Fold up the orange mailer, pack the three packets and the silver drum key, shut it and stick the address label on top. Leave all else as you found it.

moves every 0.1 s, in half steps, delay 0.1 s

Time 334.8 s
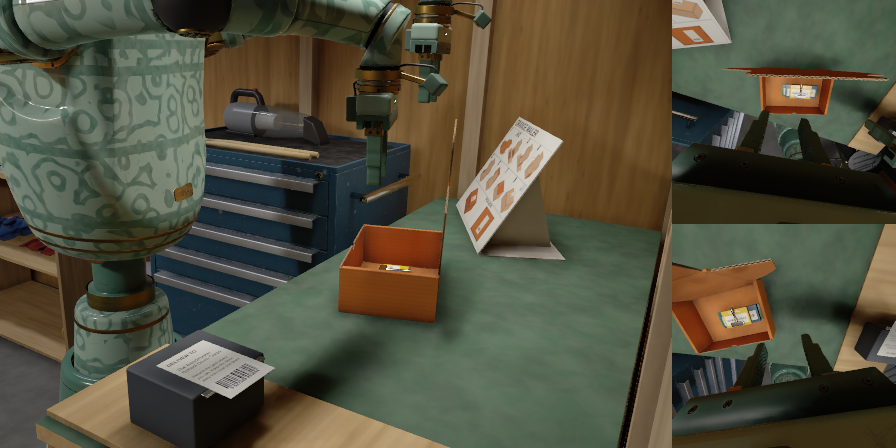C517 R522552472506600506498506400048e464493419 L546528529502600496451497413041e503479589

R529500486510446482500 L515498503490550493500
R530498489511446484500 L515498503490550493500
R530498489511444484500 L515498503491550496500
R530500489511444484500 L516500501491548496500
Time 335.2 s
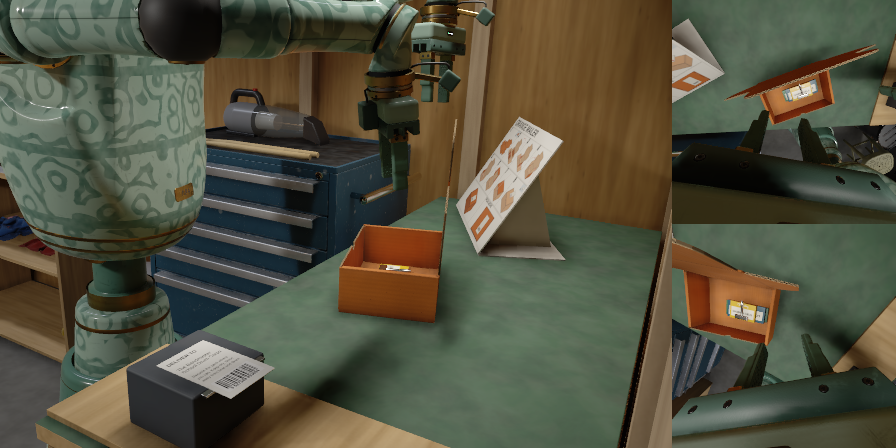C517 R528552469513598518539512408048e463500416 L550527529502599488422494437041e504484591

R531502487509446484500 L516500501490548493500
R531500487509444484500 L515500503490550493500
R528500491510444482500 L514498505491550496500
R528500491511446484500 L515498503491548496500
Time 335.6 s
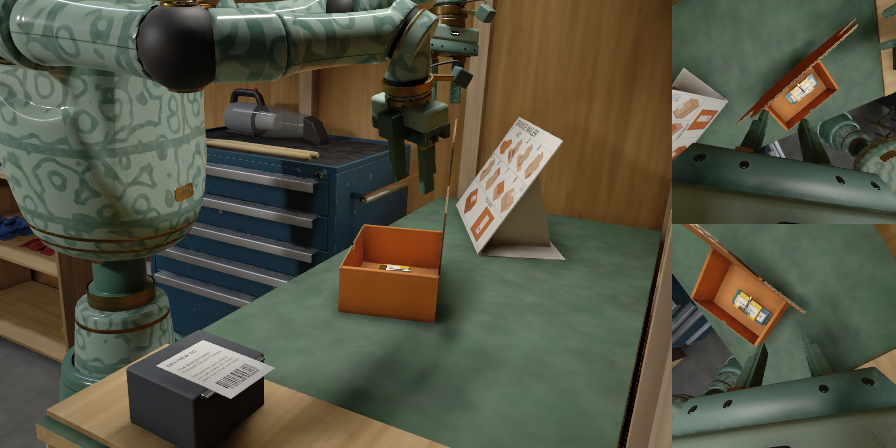C517 R534552467514595529569512428048e462507416 L553528530500598482407494465041e505488591

R530500489511444484500 L516498501492550494500
R530500489510444482500 L516498501490550493500
R530498489510446482500 L515500503490550493500
R528498491509450484500 L514500505492544494500
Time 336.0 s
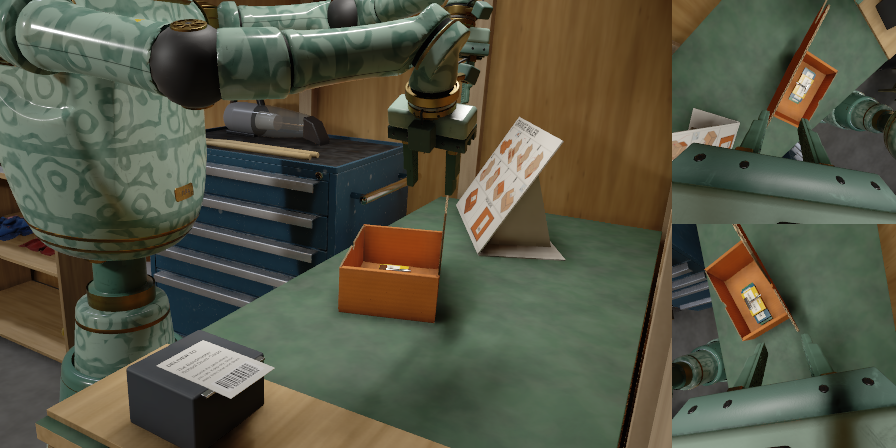C517 R540552465510590542593507463048e466510423 L556527530496597477400496501041e506492588

R518498495505468489500 L509500501495528497500
hold
R498498499498498499500
hold
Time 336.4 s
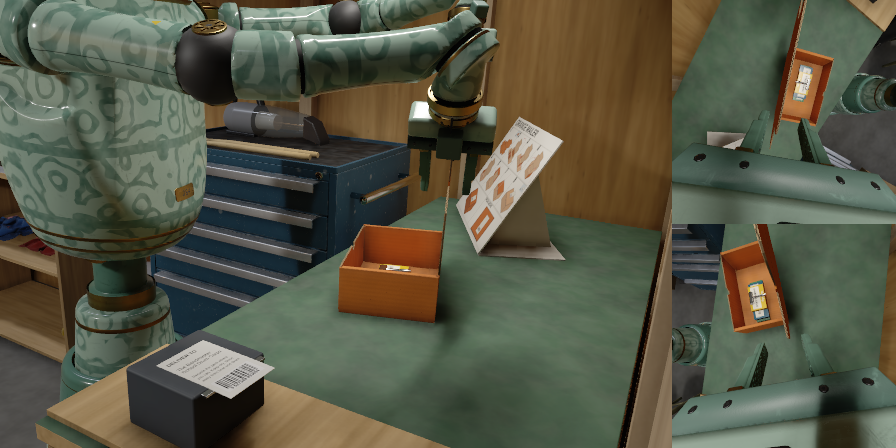C517 R544552464507588547598502481048e468509428 L558528530493597475402498519041e506493586

hold
R505524511500500500493 L499528497500500500496
R508548520500500500486 L500554490500500500493
R511560527 L501570488500498500500
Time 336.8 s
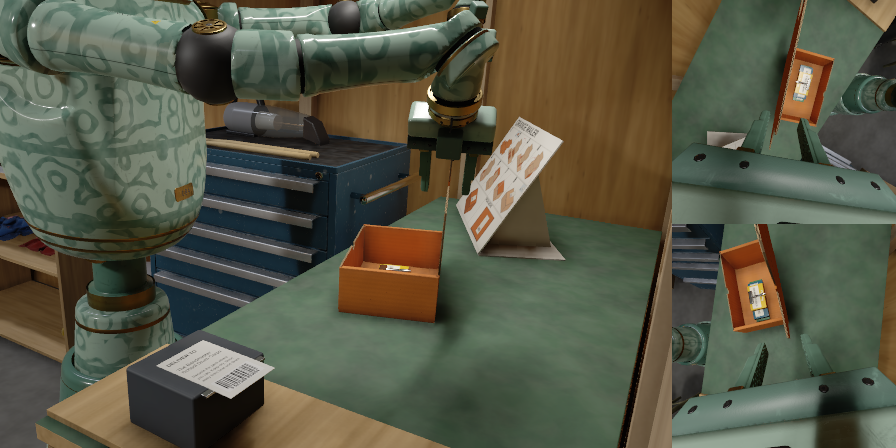C517 R544555465506588547598503482034e469511431 L558531530493597475402498519034e506496586

R510552524 L502562490
R504532515 L500538493
R501510506 L498512496
hold
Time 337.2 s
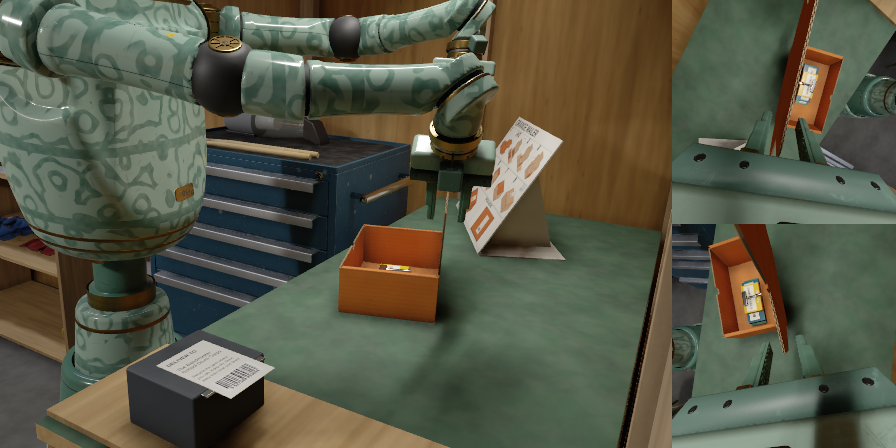C517 R546564469506588547598503482034e470513437 L559542528493597475402498518034e506501586

R498498499501500498466 L499498502500500500466
hold
R500498500500500500500
R499498502
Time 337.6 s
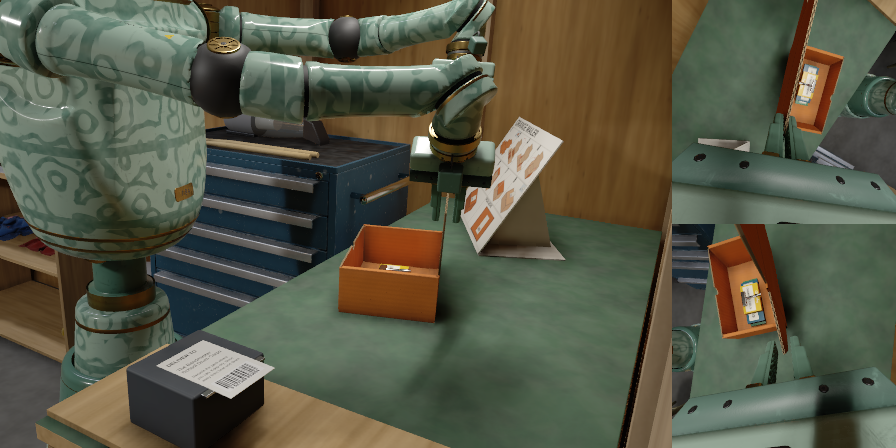C517 R546564469507588547598502482002e470513436 L559542528493597475402498518002e506501586

hold
hold
hold
L489500502495498475500
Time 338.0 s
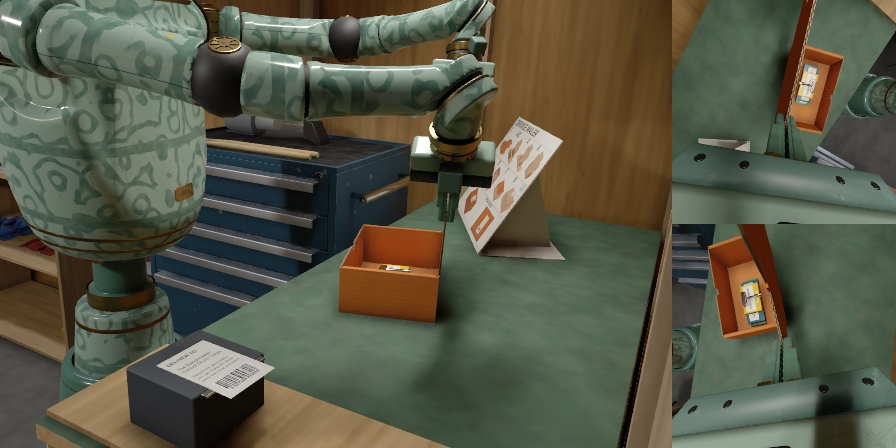C517 R546564469506588547598502482002e470513436 L559542528493597475402498518002e506501586

L479502505493498451500e472520600
R498498503498500499500 L473506511489498439500
L474508509487498438500
R498500499 L478514507488498436500
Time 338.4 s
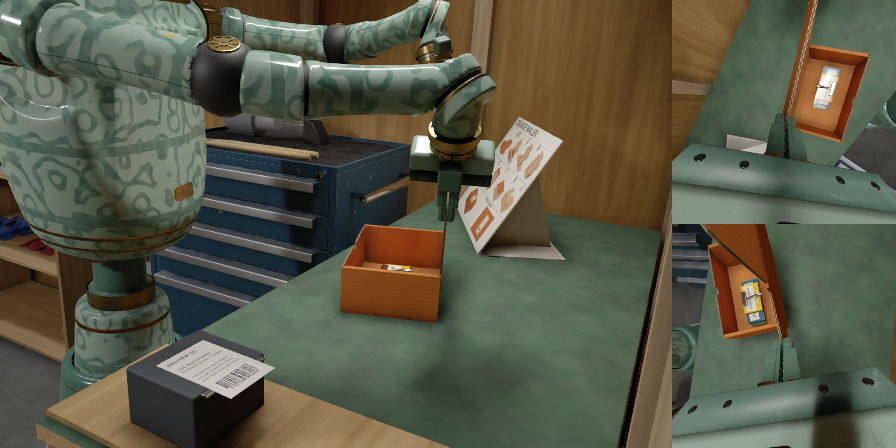C517 R546564469507588546598501482002e470514436 L554543529532589468409538516002e499506607

L481518506488498436500
L483520507488498436500
L484524509489498439500
L489526509489496439500
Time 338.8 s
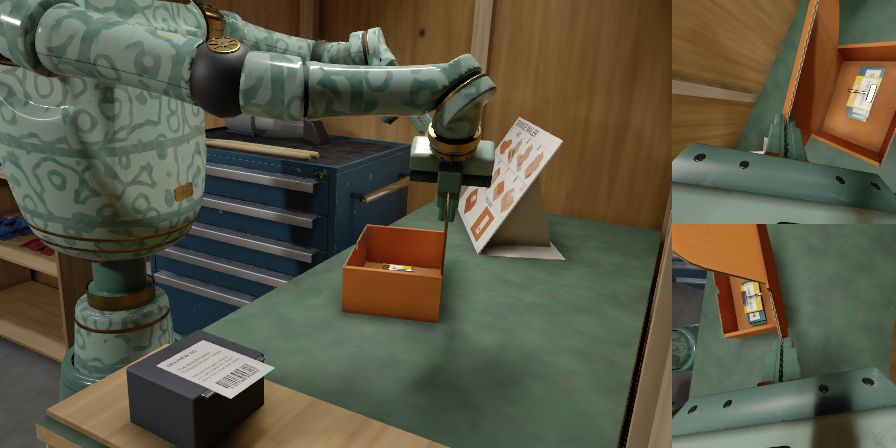C517 R546564469507588547598501482002e470514436 L549546529571557459442580511002e489516619

L492528509488496436500
L496528509489494439500
L499530509489494439500
L502530508487494438500e466572489
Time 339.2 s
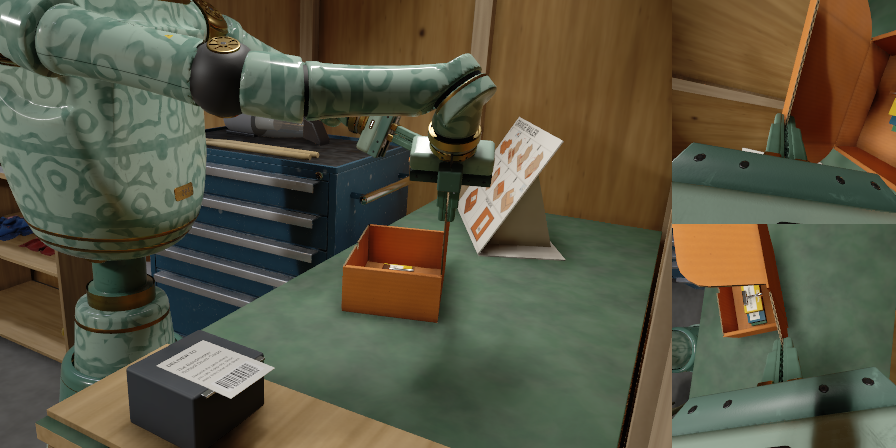C517 R546564469507588547598501481002e470514436 L547551529587521456478598504002e480530623

L503530509488494436500e472570478
L506530509487492438500e478570465
L507528507489492439500
L504520505492494458500
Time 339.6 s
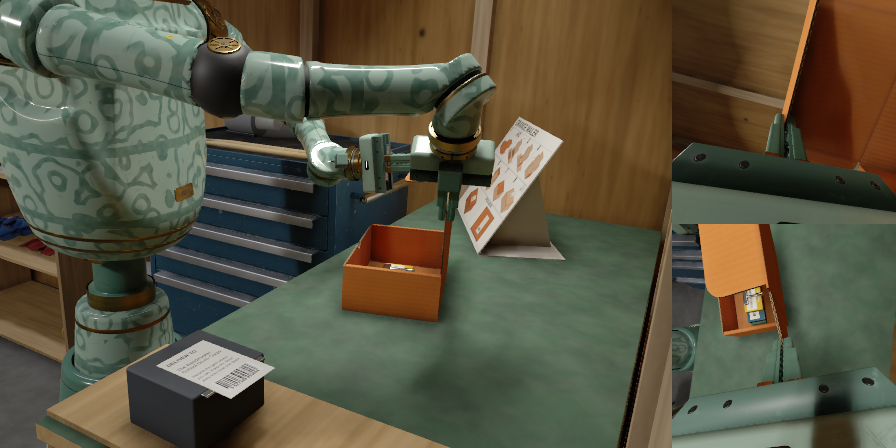C517 R546564470507588547598501482002e470514436 L547557529586476456525597495002e475544616

L501510506497496483500
hold
hold
hold
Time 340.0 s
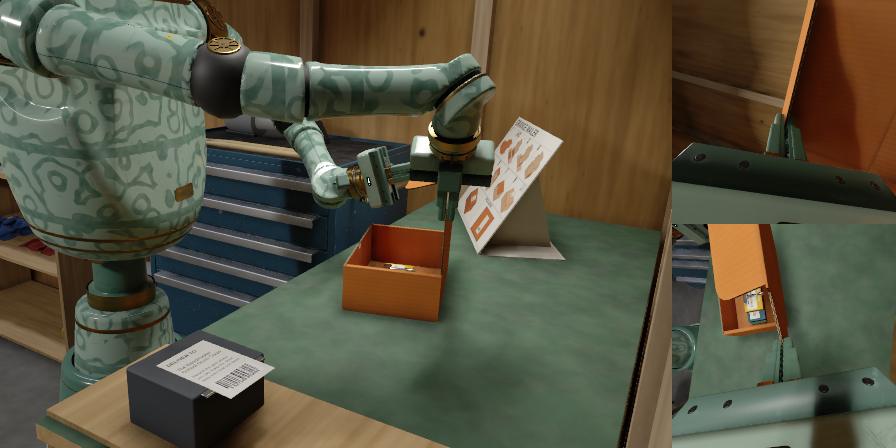C517 R546564470507588547598501482002e470514436 L547557529585469456531595494002e475546615

L503490507504496529500
L501476506509496560522
L497472505510498570500e519434540
L497472498510500566535e531430526
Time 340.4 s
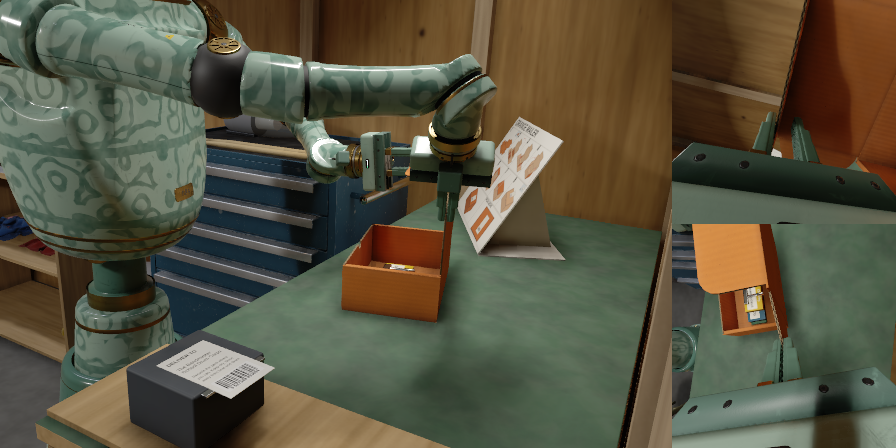C517 R546564469507588547598502482002e470514436 L547554530590501457498600500024e477538621

L496470499512502564500
L489466502512502564500
L480456511510502566500
L478446521510502566500
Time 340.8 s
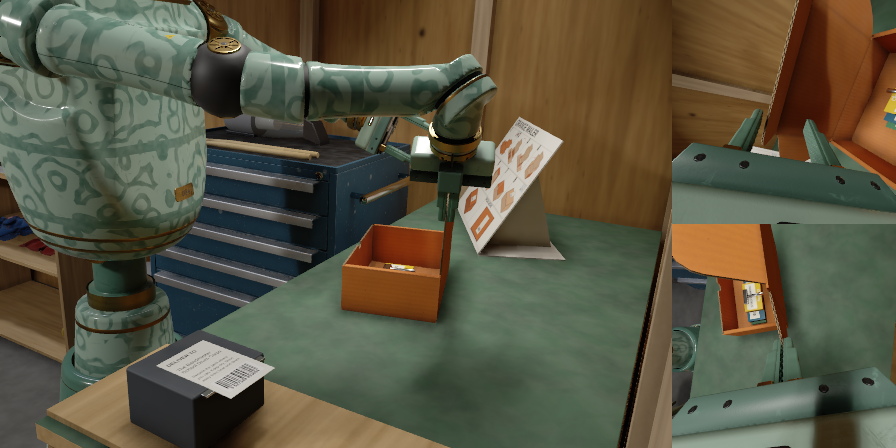C517 R546564469507588547598502482002e470514436 L545546532580544459455589508057e483522624

L482444536509504565495
L497464564505506567500
L514482588499508568493
L530496597494508569500
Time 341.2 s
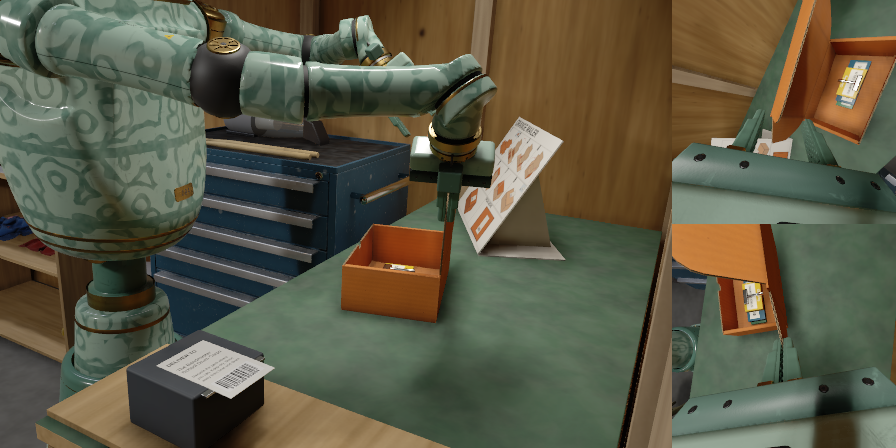C517 R546564469507588547598502482002e470514436 L545539544549577460420558514048e483508628

L541510589495506567500
L556530570496506563500
L565546547496506555500
L563550529495506545500
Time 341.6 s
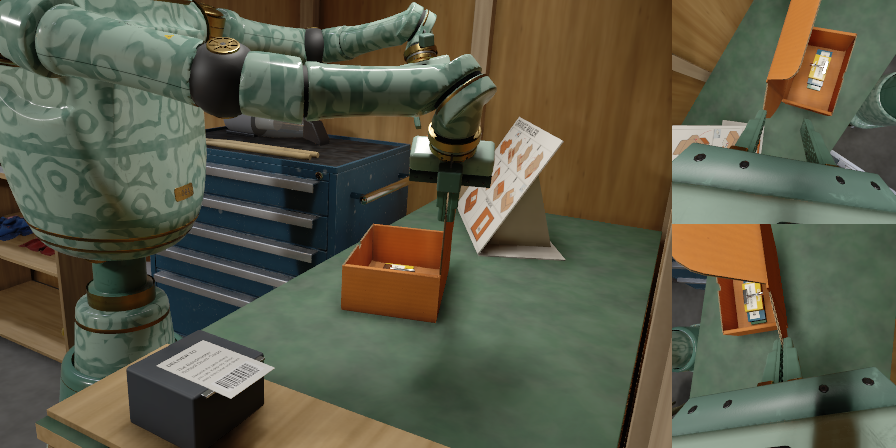C517 R546564469507588547598502482002e470514436 L556544560509589455403518516048e490507621

L555550519497504537500
L544542514501502527500
L521524508503500514500
L505510503502498504500
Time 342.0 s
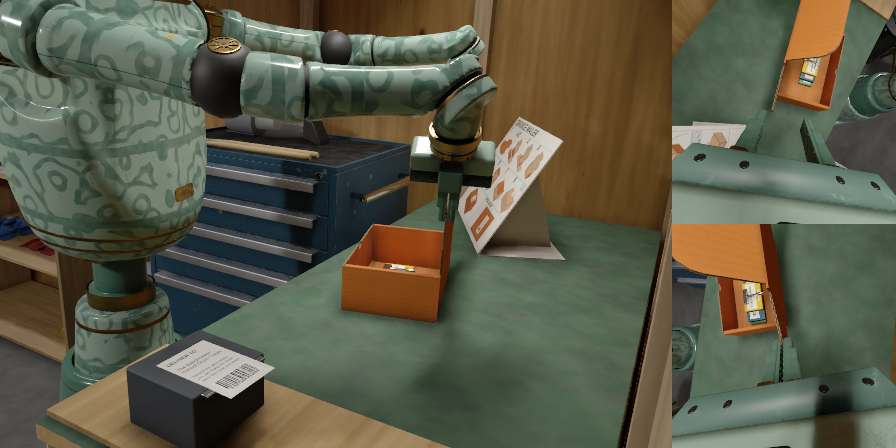C517 R546564469507588547598502482002e470514436 L565552563489588453402498519048e500508604

hold
hold
L503524485501502498492
L507548469501504498485
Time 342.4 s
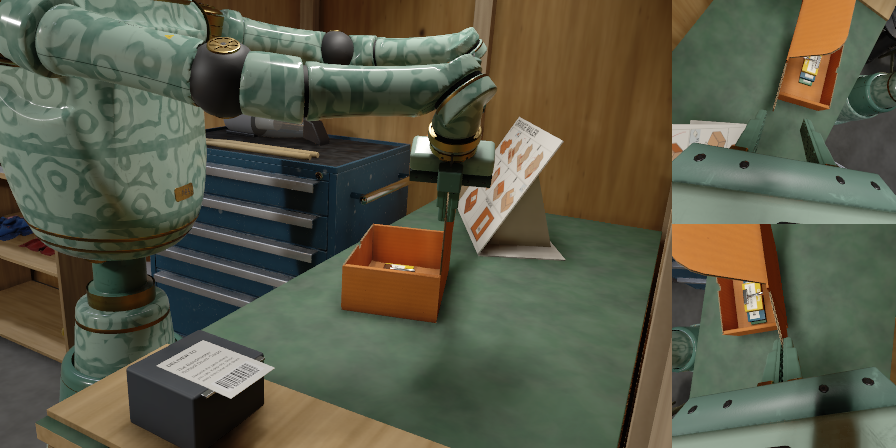C517 R546564469507588547598502482002e470514436 L565554562490588454402498519048e500509604

L509558462500506500500
L510554465500506500500
L505532479
hold
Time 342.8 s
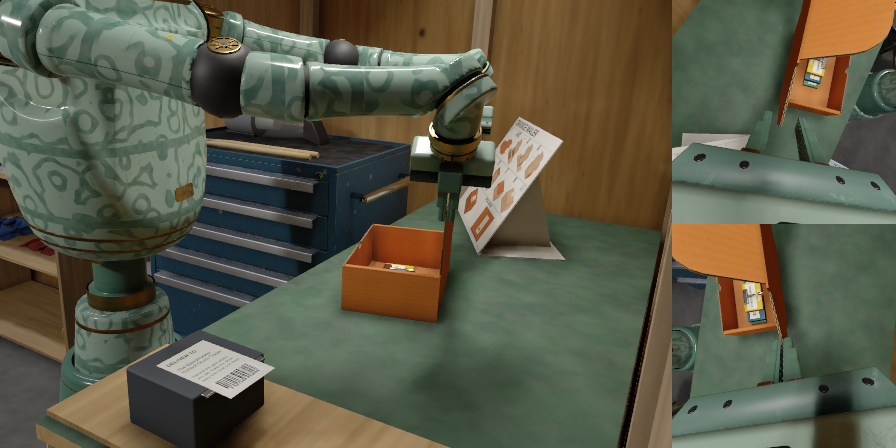C517 R546564469507588547598502482002e470514436 L567564555487588454403498523033e503513595

hold
L499500502501500498466
hold
hold
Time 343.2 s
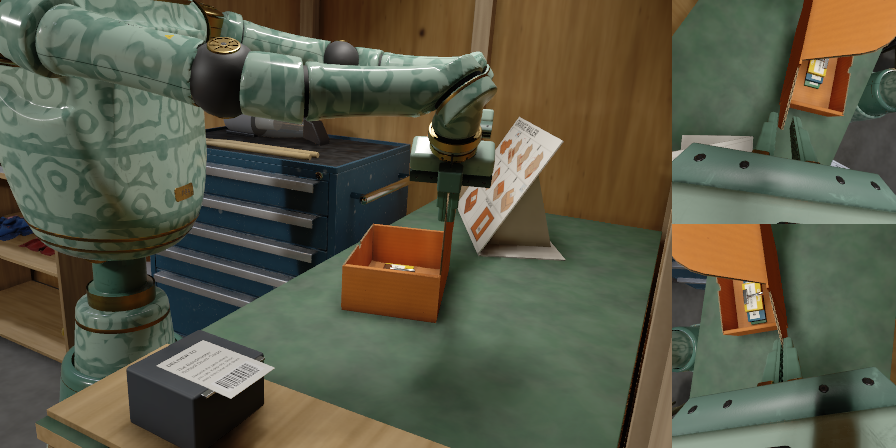C517 R546564469507588547598502482002e470514436 L567565555488588455403499523002e503513595

hold
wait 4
L497496501
hold
hold
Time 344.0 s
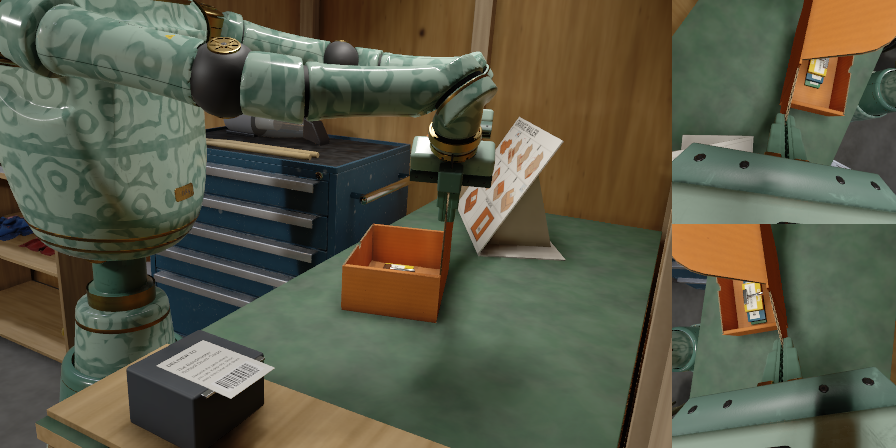C517 R546564469507588547598502482002e470514436 L567564556488589455403499523002e503513596

hold
R493498503498516499500 L492496502500486500500
R487498505498532499500 L484496501500472500500
R480498508498538499500e470516428 L479496502500468500500
R479500510499540497500 L477496501499466502500e469496562
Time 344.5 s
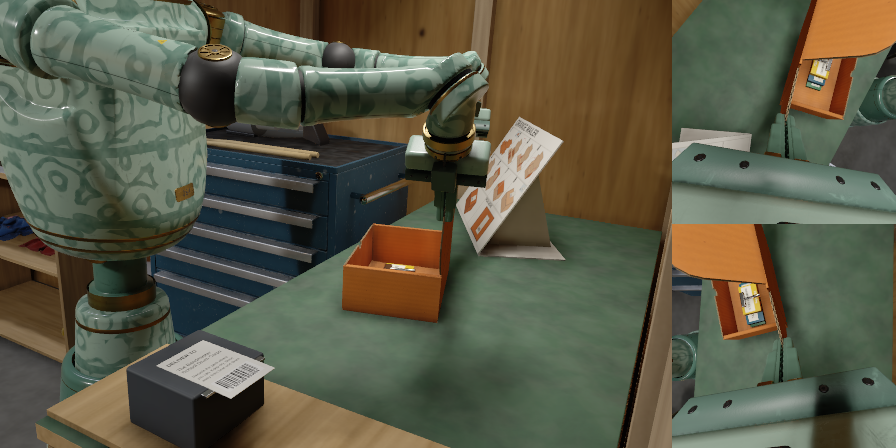C517 R544564470514588544594501467002e465517425 L565564556495589454401500510002e499515605

R478500511499548497500 L473498501499454502500
R474500516501556498500 L465498498498440499500
R471500521499562497500 L459500496498436499500
R470502523501562496500 L459500493498436499500
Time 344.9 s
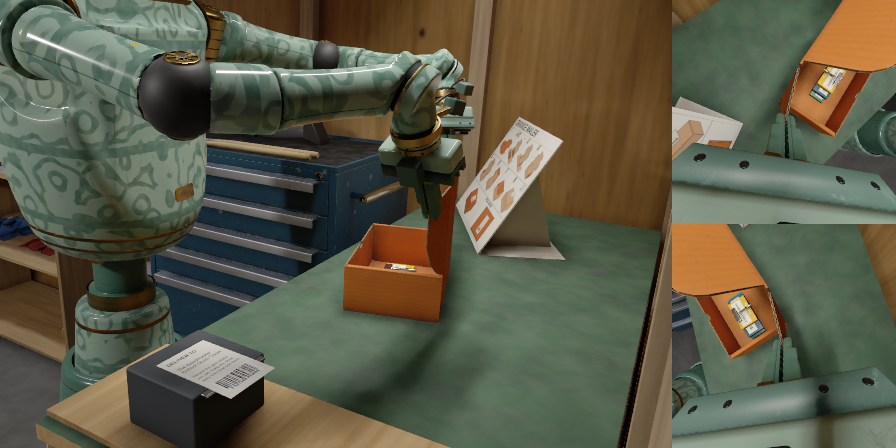C517 R539564473531588536576499435002e459517414 L559564555514588455403502474002e490513620

R474502523501562496500 L461502490498434499500
R476504525501562496500 L460504487497434498500
R479504527500564493500 L463504484495434497500
R481506528501564491500 L465506483495434497500
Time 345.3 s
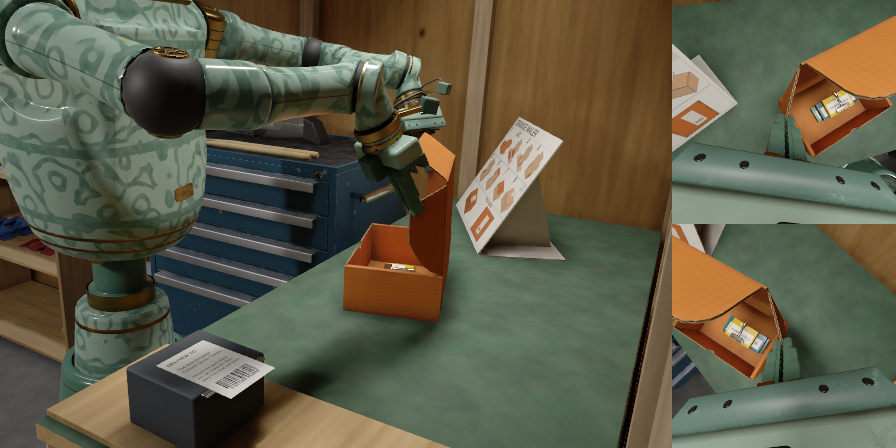C517 R534565478548586518540497408002e459516414 L551565553538586465427504432002e484511627

R483508527504564491500 L469508481492434497500
R485508529505566489500 L470510477492432494500
R488510528506566487500 L473510476490432493500
R489512526506564485500 L476512478488436489500
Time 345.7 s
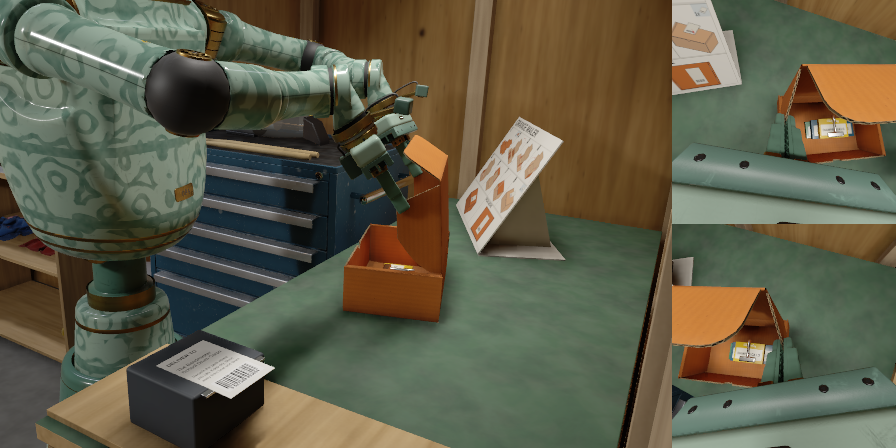C517 R530566485558581496496499400002e464518425 L544566547556581482465503406002e487515622

R480522515501542474500 L473522493487458476500
R467532506495518462500 L467532506488480465500
R460540501489504456500 L463540515491494457500
R462542498489502456500 L466542518492498455500
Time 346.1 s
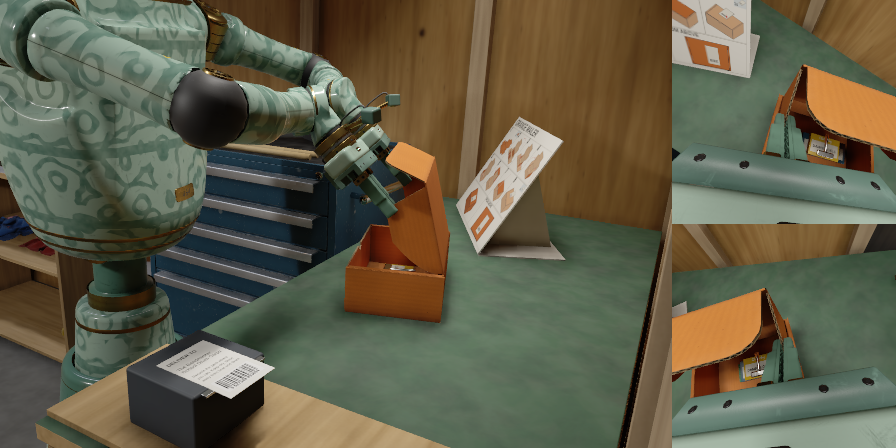C517 R525570489573566483475503403002e464526429 L538570545575566488487497401002e484524622

R469548496488500455500e477558508 L473548518493500454500
R473550493488498455500e476554513 L477548518495500455500
R475550495489498456500e470562518 L481550516495500458500
R477544494490500462500e462570520 L483544515495500462500
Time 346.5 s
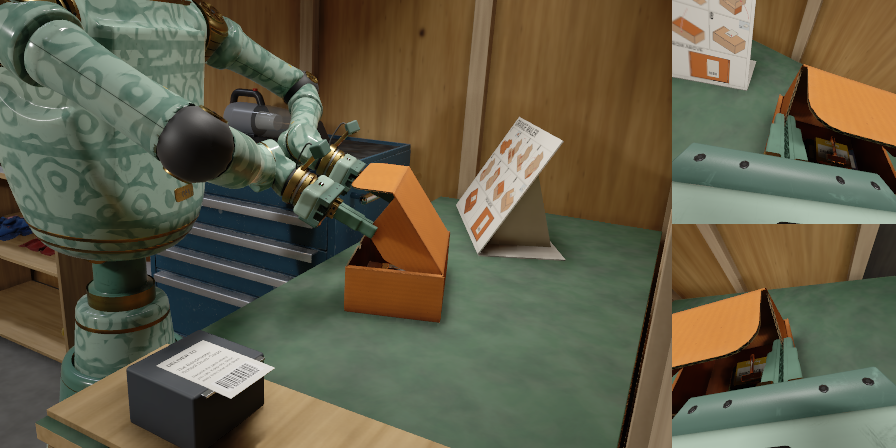C517 R519580490591537482480502402002e459537432 L531580547592536482482498402002e477535623

R485530494493502475500e469552513 L489530512496498478500
R494516491
R500506490
L506504509499494502500
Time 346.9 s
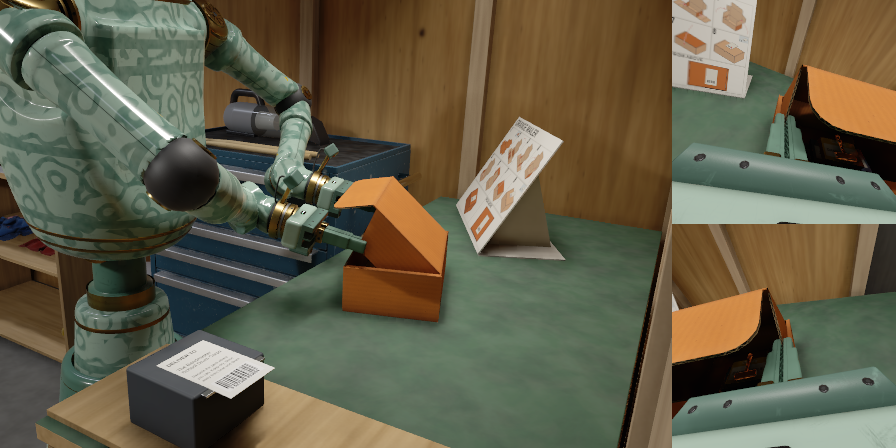C517 R517584490596522482481501402002e456543434 L529584547595522479479499402002e475538622

hold
hold
R500504490500504500532
hold
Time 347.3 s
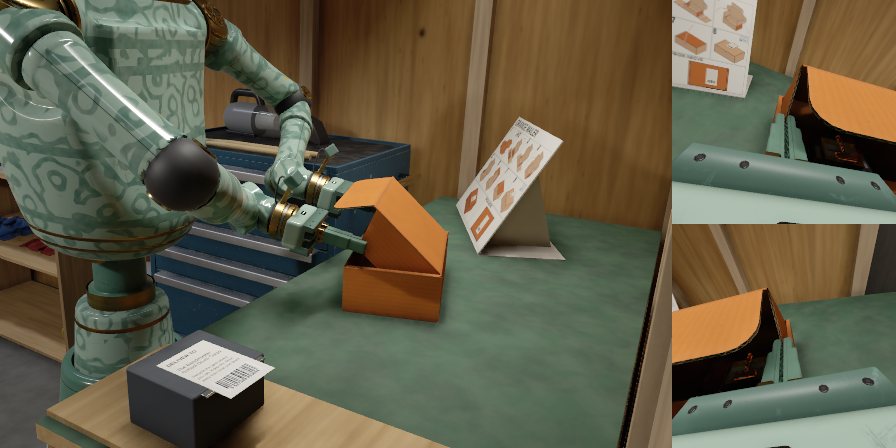C517 R517584490596522482481501402014e456543434 L529584548596522480480499402002e475538622

hold
L499504502
R496498499
R471488492495498504500
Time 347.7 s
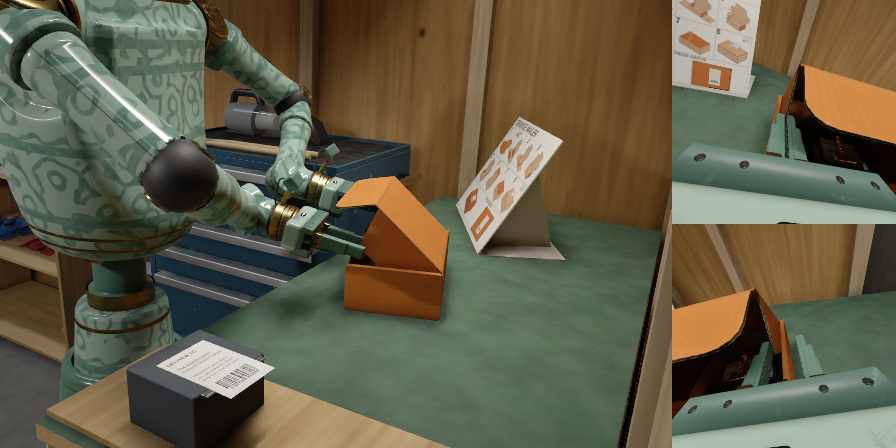C517 R517585489596522481480501402034e455544433 L530584548596522481481499402002e475539622

R450476480486492510504
R460466460473484515500e500458437
R481460443462478520500e516422428
R499456446455476522500e523404438
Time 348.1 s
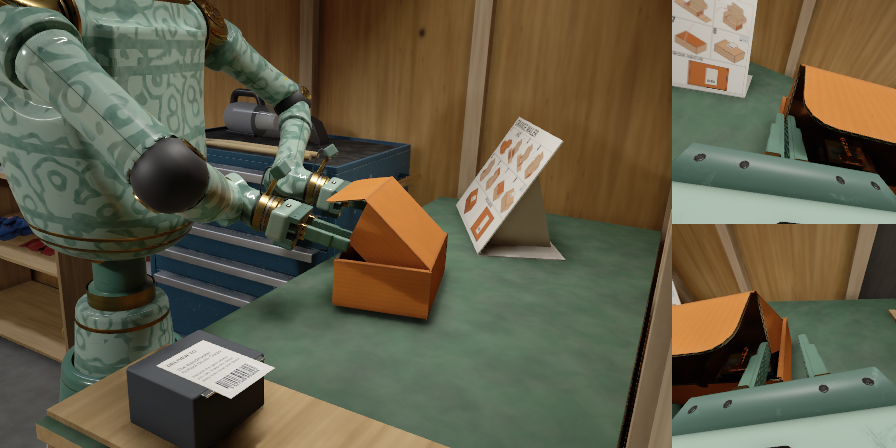C517 R510579486595528487490488401043e456536423 L528584546595522478478497403002e475539622

R508454454450478523500e525398454
R499500502501502498500e499504502 L499500502500500500500
hold
R490512498511510495506
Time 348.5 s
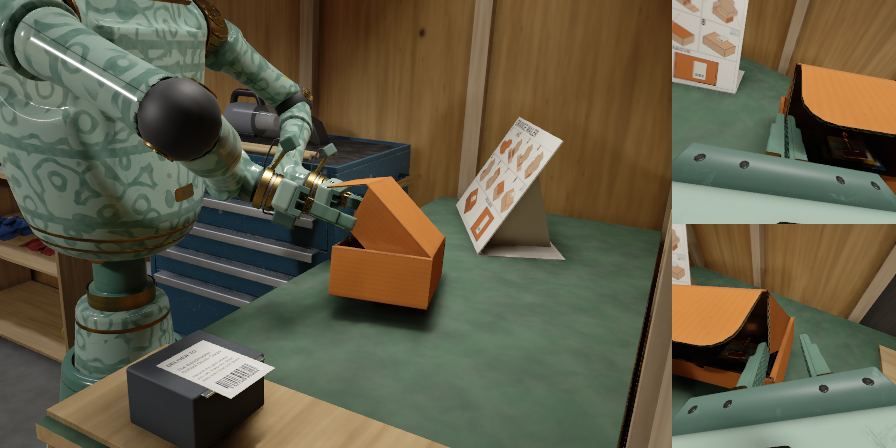C517 R510577485594533494501478402038e458531421 L527584544594522474475494403002e475539621

R499498494
hold
R496500502500500500497
R484494501500500500500
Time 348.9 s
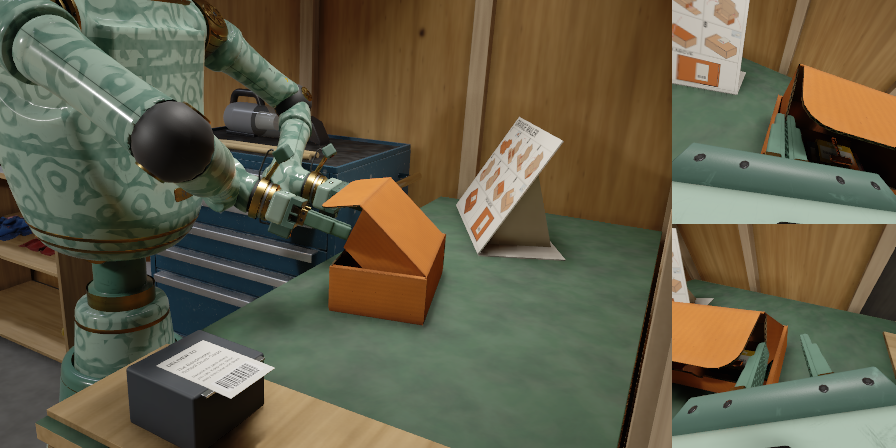C517 R510576484594532492499478402043e457531420 L527584544594522476476495403002e475539621

R475490497493498503500
R477482477478492511500
R484472460462486520503e508438467
R494462467453484526500e519420476
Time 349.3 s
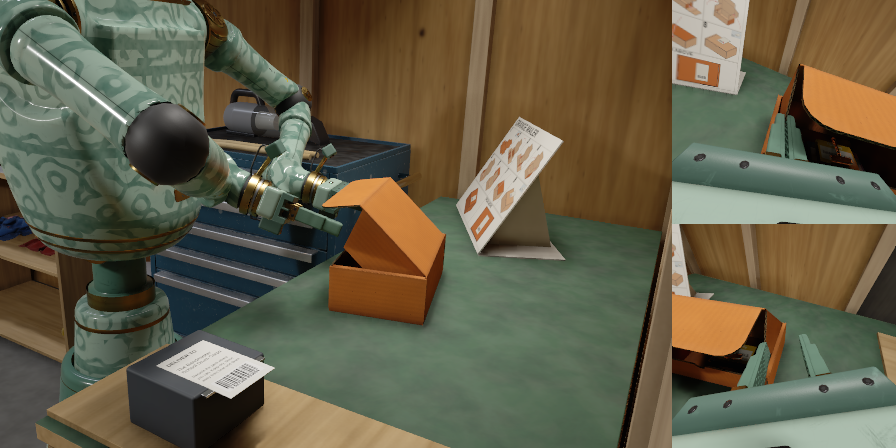C517 R505573481593536493505468405042e457526416 L527584544594522476476495403002e475539622

R504456488452484527500e526422498
R508454513452482527500e532426520
R509460533452480527504e539430542
R513470558455478527500e545438565
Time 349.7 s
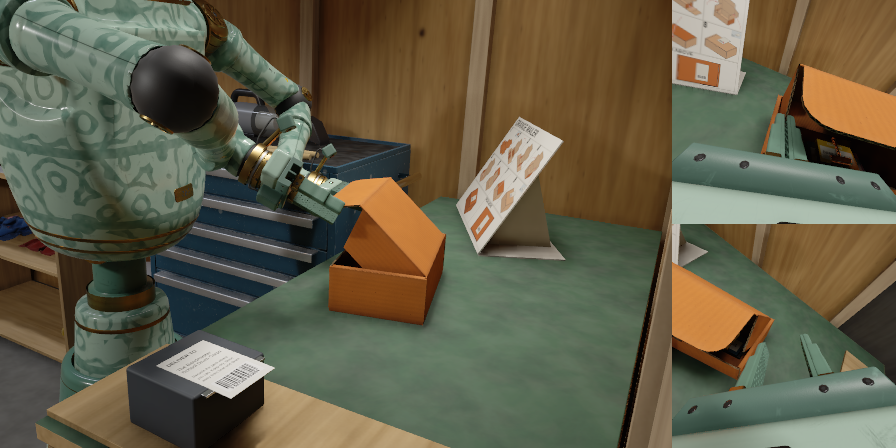C517 R505565480586550490525441423049e463510419 L527584544594522476476495403002e475539621

R514478578456476528503
R513484590458474529500
R514488595459474528500
R519490596463476525500
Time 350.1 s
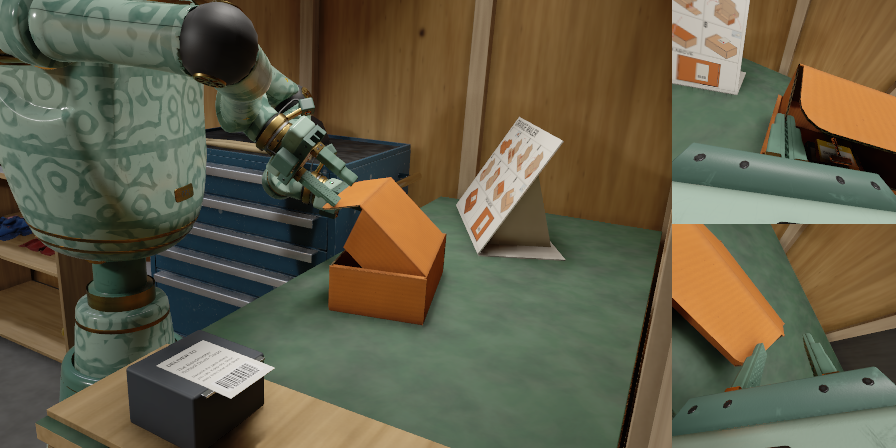C517 R508561496577562486550428452052e472501438 L527584544594522476476495403002e475539621

R523494594468478522490
R525500590473482518500
R526504581478486514500
R516502550489492509500
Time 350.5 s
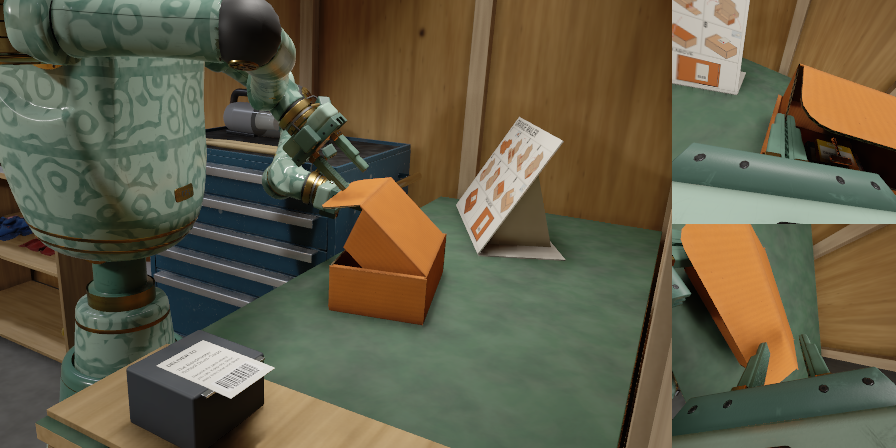C517 R513560515570569481566428478042e474501458 L527584544594522476476495403002e475539621

R506500516
hold
hold
hold
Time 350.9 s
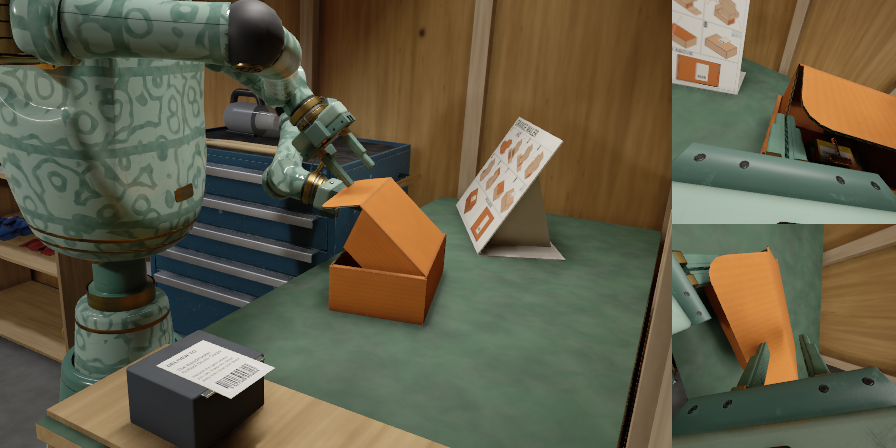C517 R514561519568571481568429481042e474501460 L527584544594522476476495403002e475539621

R500500500
R504510501
R507518500 L500498500500500500532
R506514499
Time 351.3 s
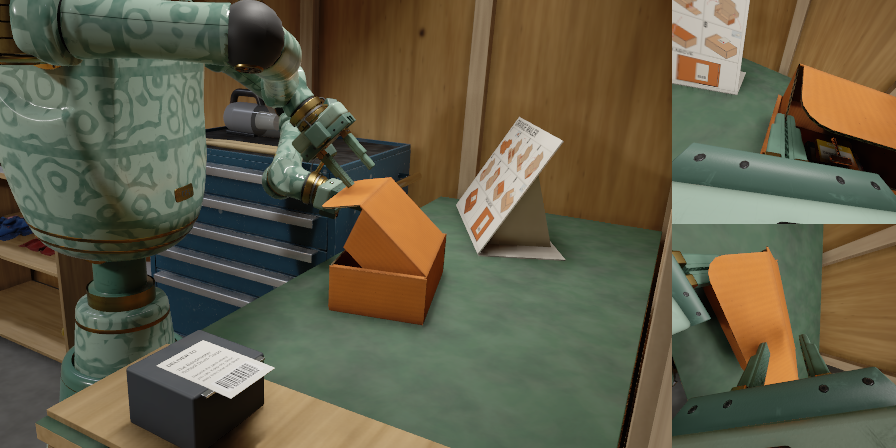C517 R515562520568571481568429481042e474503460 L527584544594522476476495403004e475539622

hold
R500500500
L496498499
L479496505
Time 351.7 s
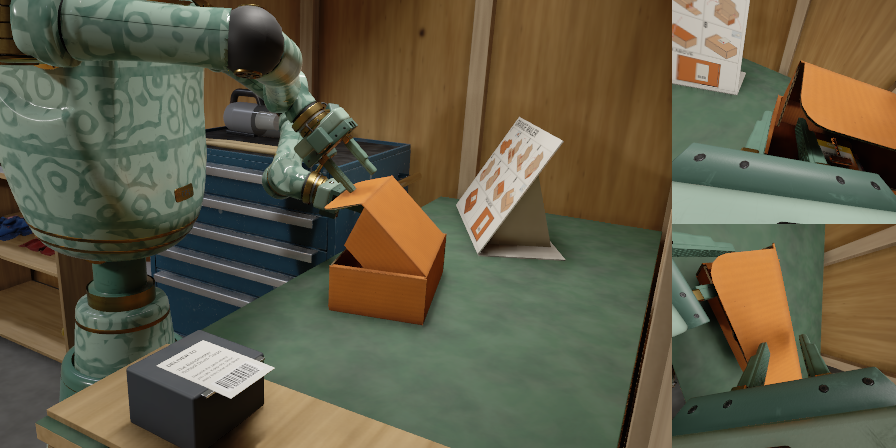C517 R516563520568571481568429481042e474503460 L527584544594522476476495403034e475539622

L467490516500500500504
L483484549503502507500
L513480580509504516511
L546482578514504529500
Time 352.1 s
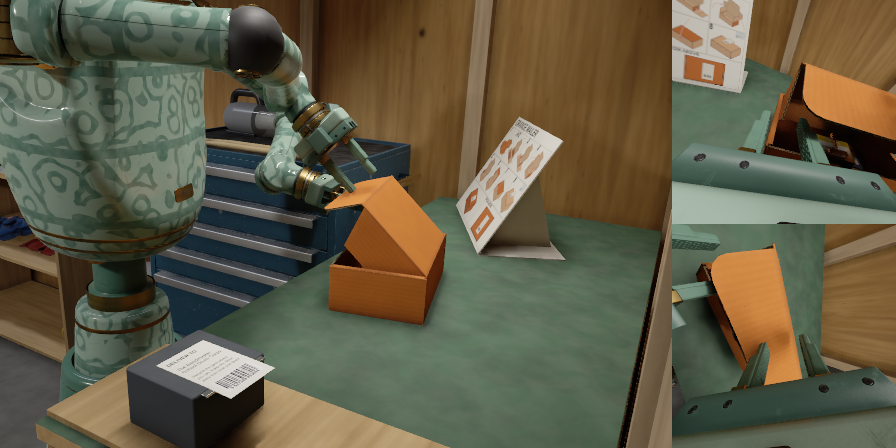C517 R516563520568571481568429481042e474503460 L525581554593528475475497403048e471531630

L569484555516504543514
L582484525516502550500e524424512
L586484506516502555513e541446487
L583490485515502559500e561466462
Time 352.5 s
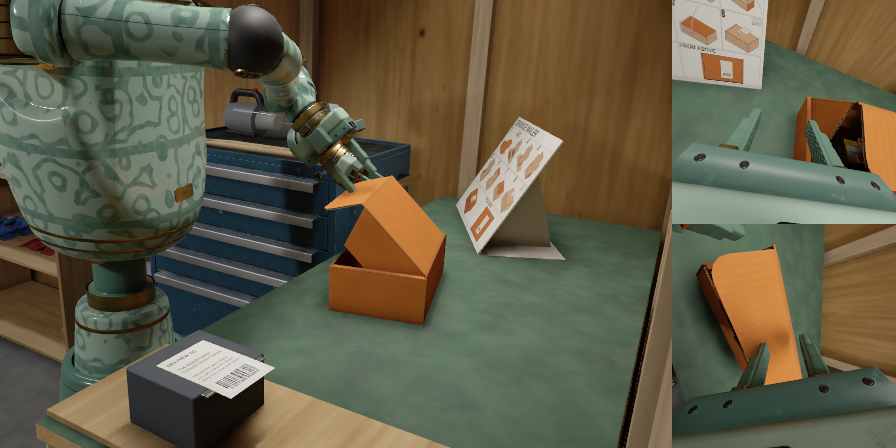C517 R516563520568571481568429481042e474503461 L539579561580555479475500403074e475516634

L582496467514502561511e581474437
L574502446515502559500e594478410
L567508432514502556510
L556512419514502554500
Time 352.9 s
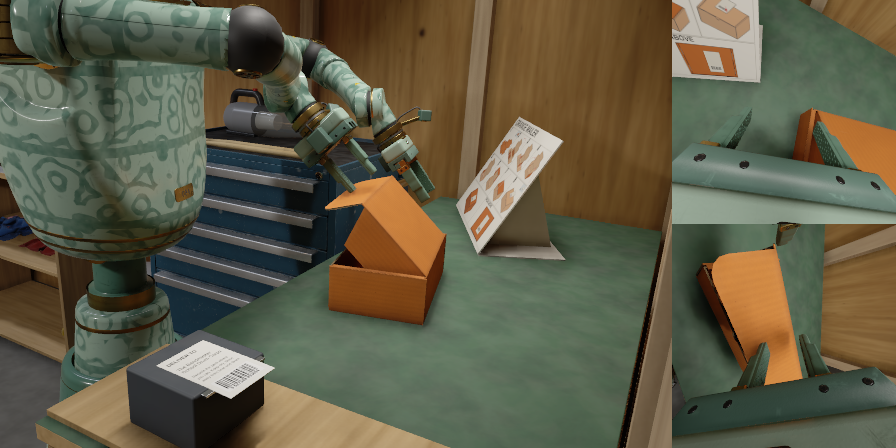C517 R516563520568571481568429481042e474503461 L556579554551585486474500403096e493511616

L548514414513502551505
L525520405510502541500
L499526400507500529503
L480532399507500522500
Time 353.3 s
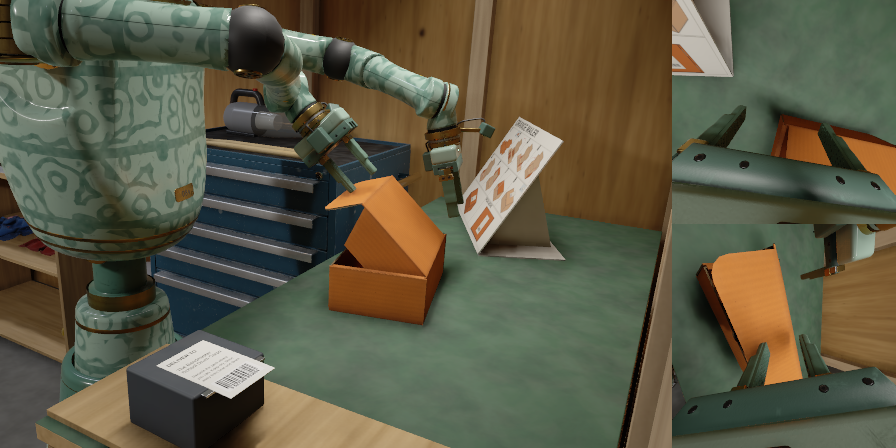C517 R516563520568571481568429481042e474503461 L565582536520598494473500404104e505513586

L474534401506500516500
L479526429503500509500
L490510469
hold
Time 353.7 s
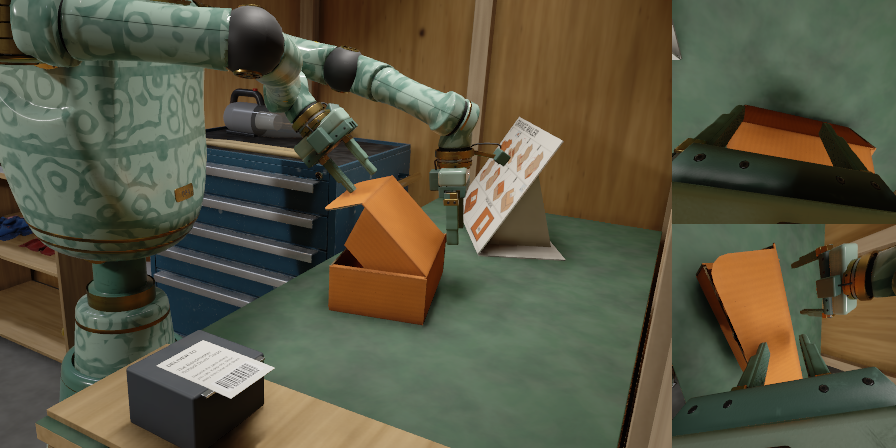C517 R516563519568571481568429481042e474503461 L561588518510599497473500404104e506516569

L499500502500500500500
hold
L500500500
L499500502
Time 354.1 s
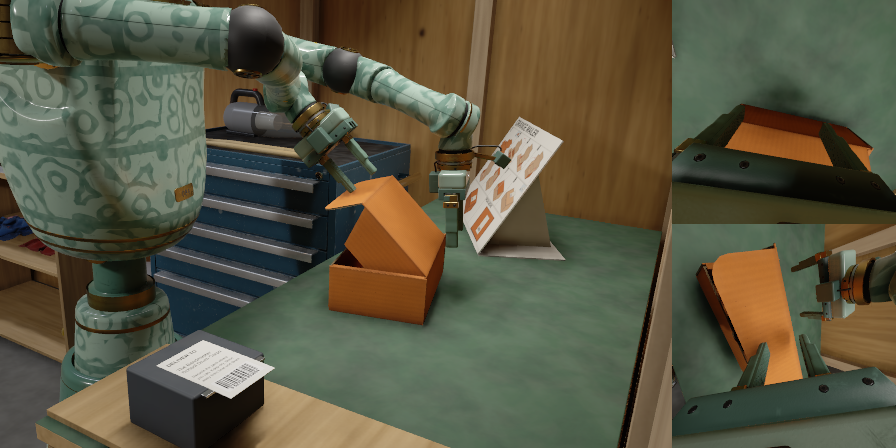C517 R516563520568571481568429481042e474503461 L561588518510599497473500404104e506516569

L493514503
L482536505
L481546504
L488542504
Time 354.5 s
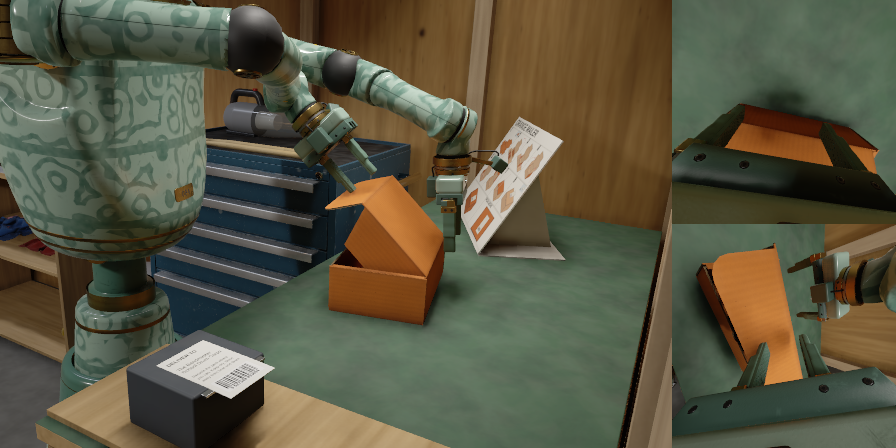C517 R516563520568571481568429481042e474503460 L559593519510599497473500404104e505519570

R497508501 L492528502
R495518504
R496524502
R500524500500500500512
